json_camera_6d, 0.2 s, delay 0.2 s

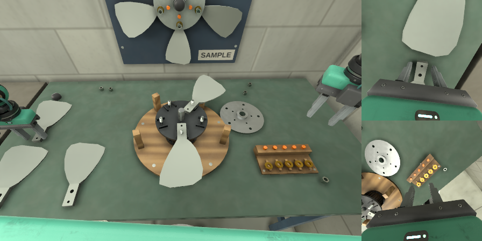R 370 -11 432, -1 64 76, 81 45 -37, 40. L -552 58 626, 0 65 76, -100 6 -5, 52. Base. Head 3 50. Camera 531, 0 -64 -77
{"right": {"position": [0.370, -0.011, 0.432], "rotation": [0.582, -0.619, 0.527, 0.813, 0.448, -0.372], "gripper": 0.040}, "left": {"position": [-0.552, 0.058, 0.626], "rotation": [0.078, 0.759, -0.646, -0.997, 0.057, -0.054], "gripper": 0.052}, "base": [0.000, 0.000, 0.000], "head": [0.048, 0.871]}

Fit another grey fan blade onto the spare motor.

{"right": {"position": [0.370, -0.011, 0.433], "rotation": [0.582, -0.619, 0.527, 0.813, 0.448, -0.371], "gripper": 0.040}, "left": {"position": [-0.551, 0.065, 0.635], "rotation": [0.078, 0.763, -0.642, -0.997, 0.057, -0.053], "gripper": 0.052}, "base": [0.000, 0.000, 0.000], "head": [0.045, 0.872]}
